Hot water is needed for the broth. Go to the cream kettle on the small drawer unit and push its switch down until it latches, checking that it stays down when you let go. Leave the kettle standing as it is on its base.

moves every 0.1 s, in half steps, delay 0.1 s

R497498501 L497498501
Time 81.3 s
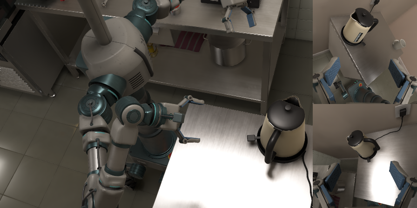C557 R483741380579561509480539410096e404760328 L524753470517563424427456447096e506775567

L495502497501500498500
L493508489504500498500
L486520476507500495500
L480536458511500493481
L472548445513500489500
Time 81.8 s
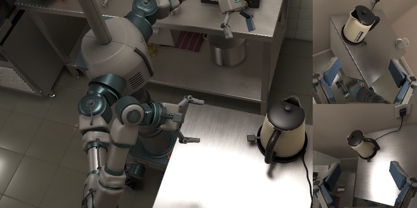C557 R483741380579561509480539410096e404760328 L522757466519565427426460445096e507775565

L468558435517500487462
R497496501 L468564431519500488500
L471564430519502488468
L473566431518502485500
L475566432518500485463
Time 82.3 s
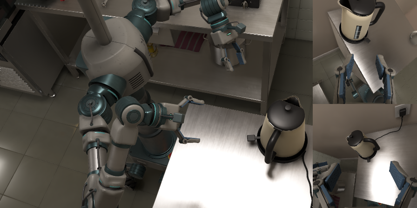C557 R483741380579561509480539410096e405760328 L515774448527574438422479441039e514777548

L478568434519500488500
L481570436519500488476
L486572436518500485500
L491572439518500485500
L497574441519500488500
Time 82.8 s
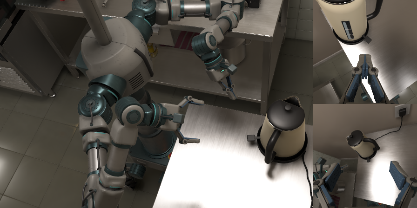C557 R483741380579561509480539410096e405760328 L511794429537580452421500439000e518781525

L505578443519500488500
L511572453513500489500
L516558465507500492500
L515542478
L512526491500500500500
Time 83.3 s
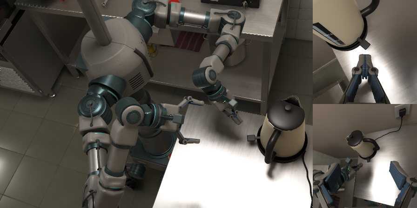C557 R483741380579561509480539410096e405760328 L513814415544582463421515440000e515787508

L507510500
hold
L499498502
L499498502
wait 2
L498496503
L499494506
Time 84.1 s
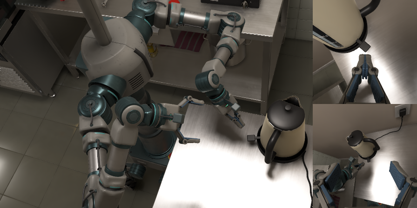C557 R483741380579561509480539410096e405760328 L514816414544582463421515440000e515788508

hold
hold
hold
L507500495
L517506487
L525512480
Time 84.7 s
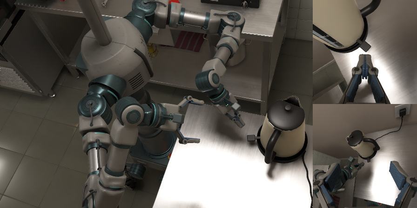C557 R483741380579561509480539410096e405760328 L515816414544582463421515440000e515788508

L529518478
L528522479
L523524483
L515524490
L507522495
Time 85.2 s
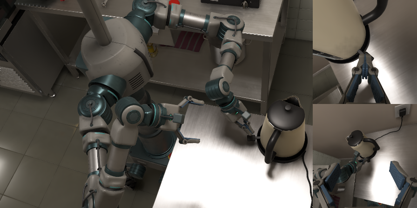C557 R483741380579561509480539410096e405760328 L523823408544582463421515440000e514790505

L503518499
L499516502
L498516503
L498514503
L498510503
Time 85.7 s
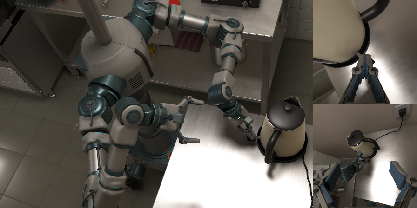C557 R483741380579561509480539410096e405760328 L524828407544582463421515440000e513793505

L499510502
L501504503
hold
hold
L498486503
